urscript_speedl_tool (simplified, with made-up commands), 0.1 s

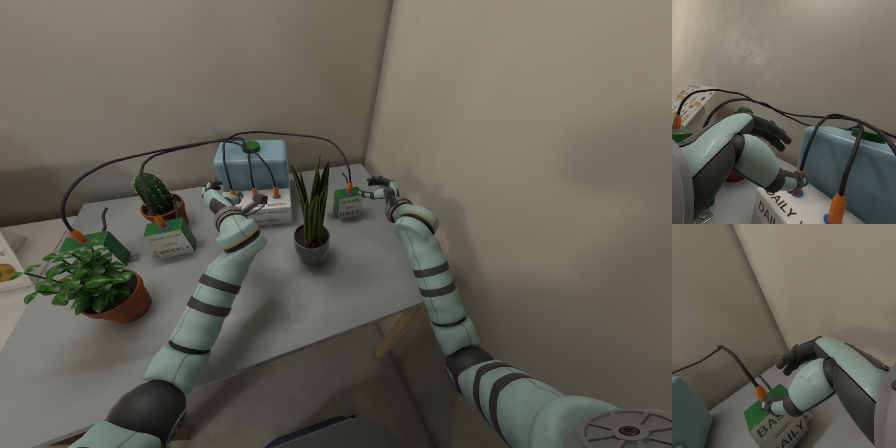R 108 372 496, -75 33 57, 58 -7 81, 40, tips 13 13 105, 20 65 106, 5 66 105. L -253 378 459, -3 39 92, 92 36 -12, 41, tips 13 -13 105, 20 -66 105, 6 -66 105. Base. Head -16 34. Camera 516, 5 73 69, 100 -6 0

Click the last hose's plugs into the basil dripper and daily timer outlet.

right: speedl(in_tool([0.054, -0.037, -0.087, 0.02, -0.25, 0.01]), a=5)
right: rq_move(129)
right: set_thumb([0.000, 0.000, 0.000])
right: set_index([0.000, 0.000, 0.000])
right: set_middle([0.000, 0.000, 0.000])
left: speedl(in_tool([0.089, -0.035, -0.114, 0.01, -0.56, 0.34]), a=5)
left: rq_move(126)
left: set_thumb([0.000, 0.000, 0.000])
left: set_index([0.000, 0.000, 0.000])
left: set_middle([0.000, 0.000, 0.000])
set_base([0.000, 0.000, 0.00])
set_head([0.00, 0.00])
